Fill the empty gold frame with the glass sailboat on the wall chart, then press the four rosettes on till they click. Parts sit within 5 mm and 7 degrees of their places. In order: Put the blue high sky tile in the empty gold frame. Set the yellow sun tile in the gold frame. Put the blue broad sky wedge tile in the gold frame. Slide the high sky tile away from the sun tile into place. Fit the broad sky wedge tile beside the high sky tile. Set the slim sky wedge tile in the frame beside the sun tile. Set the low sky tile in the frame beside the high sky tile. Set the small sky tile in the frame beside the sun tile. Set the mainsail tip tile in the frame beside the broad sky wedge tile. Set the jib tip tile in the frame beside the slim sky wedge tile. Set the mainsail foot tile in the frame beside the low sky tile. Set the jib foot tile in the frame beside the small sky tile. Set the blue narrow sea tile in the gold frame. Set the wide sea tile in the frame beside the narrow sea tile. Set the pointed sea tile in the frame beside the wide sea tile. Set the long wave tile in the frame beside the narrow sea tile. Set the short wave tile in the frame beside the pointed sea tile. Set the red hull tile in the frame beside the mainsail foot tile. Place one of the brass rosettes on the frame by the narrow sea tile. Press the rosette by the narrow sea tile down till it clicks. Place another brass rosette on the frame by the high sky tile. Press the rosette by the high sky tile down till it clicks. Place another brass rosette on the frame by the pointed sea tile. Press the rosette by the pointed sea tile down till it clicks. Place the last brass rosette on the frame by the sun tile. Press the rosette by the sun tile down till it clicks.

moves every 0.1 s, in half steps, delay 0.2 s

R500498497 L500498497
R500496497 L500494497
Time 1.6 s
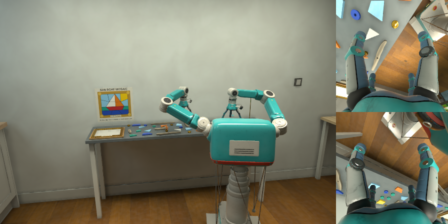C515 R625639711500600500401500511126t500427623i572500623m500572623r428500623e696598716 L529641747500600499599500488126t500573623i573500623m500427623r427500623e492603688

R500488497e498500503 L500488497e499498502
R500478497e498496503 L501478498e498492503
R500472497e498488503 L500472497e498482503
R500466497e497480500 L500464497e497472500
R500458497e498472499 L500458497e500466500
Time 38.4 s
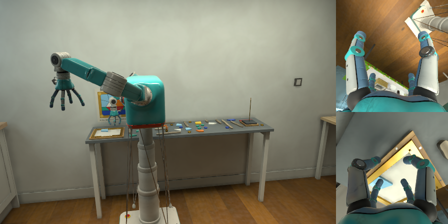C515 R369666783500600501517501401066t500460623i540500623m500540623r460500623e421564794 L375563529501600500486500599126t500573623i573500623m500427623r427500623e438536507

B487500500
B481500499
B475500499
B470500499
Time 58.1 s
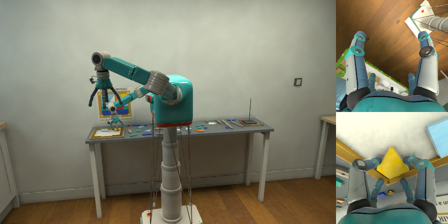C515 R376676775510598519472484595062t500462623i539500623m500538623r462500623e435592779 L421563532501600500484500599126t500573623i573500623m500427623r427500623e484536511

hold
Ri498500500
hold
hold
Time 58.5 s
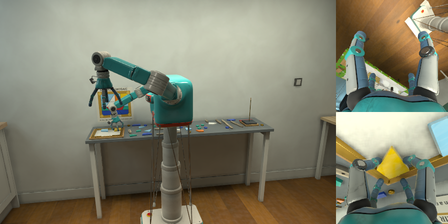C515 R377676776510598519472484595062t500462623i539500623m500538623r462500623e435592779 L421563532501600500484500599126t500573623i573500623m500427623r427500623e484536511

R502476497499502502500t500499500m500501500r499500500
R510456490499504502500
R539446484497512505500i499500500e531454539
R572452475491522509500i501500500
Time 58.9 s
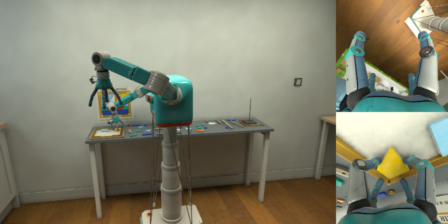C515 R377675775510598519473484595062t500462623i538500623m500538623r462500623e435592780 L420563532501600500484500599126t500573623i573500623m500427623r427500623e484536511

R601468469489532512500
R618488462486538512500
R622498460485538511500
R616498462485536511500
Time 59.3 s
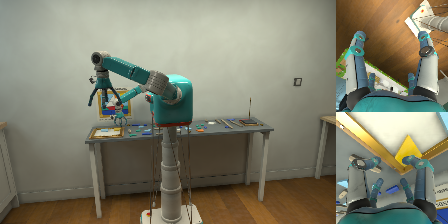C515 R390666770507599513488488598064t500461623i538500623m500539623r462500623e446581790 L421563532501600500484500599126t500573623i573500623m500427623r427500623e484536511

R587498471487528508500
R556498481490518503500
R526498491
R507500497498504499500
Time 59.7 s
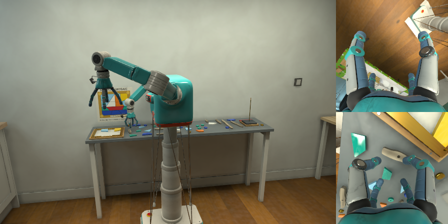C515 R414666762500600502515498599064t500461623i538500623m500539623r462500623e461569797 L421563531501600500484500599126t500573623i573500623m500427623r427500623e484536511

R500498500
R500498500500500500500
hold
B499500499
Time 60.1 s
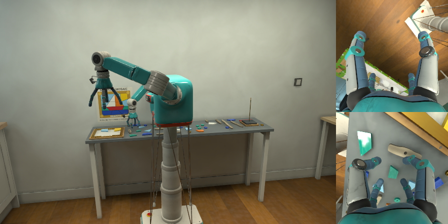C515 R416666761501600500518500598064t500461623i538500623m500539623r462500623e461569797 L421563532501600500484500599126t500573623i573500623m500427623r427500623e484536511

B491500498
B476500496
B462500494
B454500495
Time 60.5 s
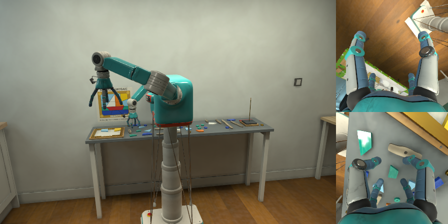C515 R418666761501600501518499598064t500461623i538500623m500539623r462500623e467569798 L421564532502600500485500599126t500573623i573500623m500427623r427500623e488536511

B452500493
B459499493
B473499494
hold
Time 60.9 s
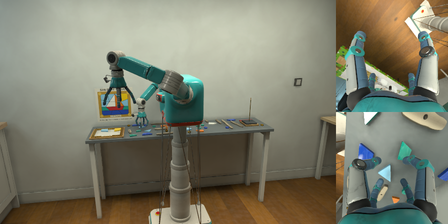C515 R438666765500600500519500598064t500461623i538500623m500539623r462500623e483569801 L439563536501600500486500599126t500573623i573500623m500427623r427500623e501536514

hold
hold
hold
hold
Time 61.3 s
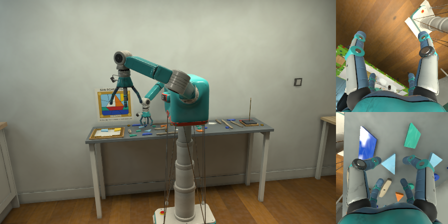C515 R445666767500600500520500598064t500461623i538500623m500539623r462500623e491569802 L444563537501600500487500599126t500573623i573500623m500427623r427500623e507536515

hold
hold
hold
hold
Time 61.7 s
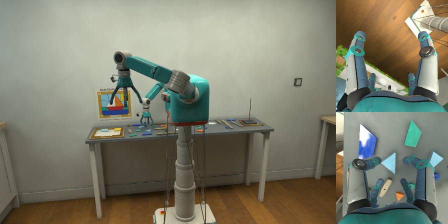C515 R446666767500600500520500598064t500461623i538500623m500539623r462500623e491569802 L444563537501600500487500599126t500573623i573500623m500427623r427500623e507536515

hold
B500500500
hold
hold
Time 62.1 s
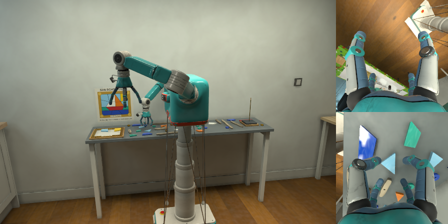C515 R446666767500600500520499598064t500461623i538500623m500539623r462500623e491569802 L444563537501600500487500599126t500573623i573500623m500427623r427500623e507536515

hold
R506498502t500504500i496500500m500496500r504500500
R509502501t500505500i495500500m500495500r505500500
R512516501500498500500m500495500
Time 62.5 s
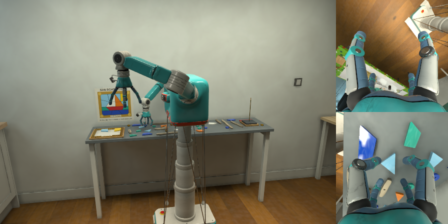C515 R445666767500600500520499598064t500461623i538500623m500539623r462500623e491569802 L444563537501600500487500599126t500573623i573500623m500427623r427500623e507536515

R512532501
R509548501t500506499i491500498m500491498r508500498
R504558501t500502500i497500500m500497500r502500500
R503548500t500505499i493500499m500492499r507500499
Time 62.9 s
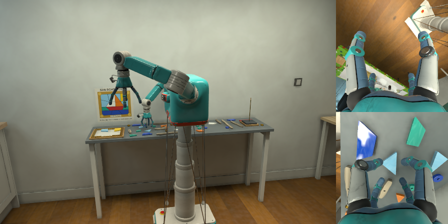C515 R447671767500600501519499598054t500466623i534500623m500534623r466500623e492574802 L444563537501600500487500599126t500573623i573500623m500427623r427500623e507536515

R502530501t500498501i503500501m500503501r497500501
R502512501
Rr496500501
hold
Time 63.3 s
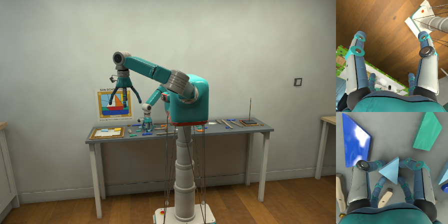C515 R448680767501600500519499598046t500469623i529500622m500529623r470500622e492580801 L444563537501600500487500599126t500573623i573500623m500427623r427500623e507536515

Rt500497500i503500501m500502500
Ri503500501m500502500
Ri504500501m500503500
Rt500498500m500502500
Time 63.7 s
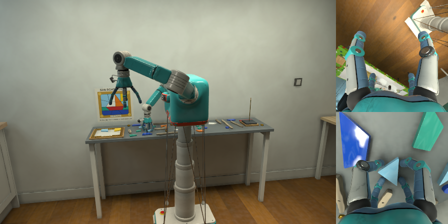C515 R448680767500600500519499598051t500468623i531500623m500532623r467500623e492580801 L444563537501600500487500599126t500573623i573500623m500427623r427500623e507536515

Ri505500501m500501500
Rt500503500i498500501m500496500r504500500
Rt500504500i496500500r505500500
Rt500505500m500495500
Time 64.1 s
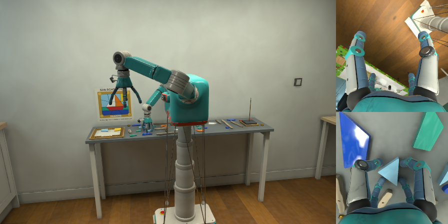C515 R448680767500600501519499598054t500466623i531500623m500534623r467500623e492580801 L444563537501600500487500599126t500573623i573500623m500427623r427500623e507536515

Rt500504500i495500500m500495500r505500500
Rt500504500m500495500r505500500
Rt500504500i496500500m500495500
Rt500504500i496500500m500495500r501500500
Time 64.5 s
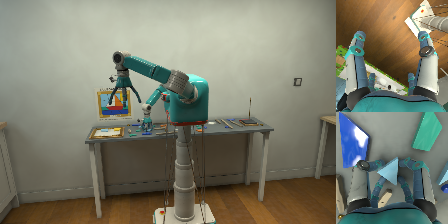C515 R448680767500600501519499598043t500471623i528500623m500528623r472500623e492580801 L444563537501600500487500599126t500573623i573500623m500427623r427500623e507536515

Rt500502500i495500500m500501500
Rt500502499i496500499m500496498r505500498
Rt500506498i491500497m500490496r511500496
Rt500510496i486500495m500484494r517500494
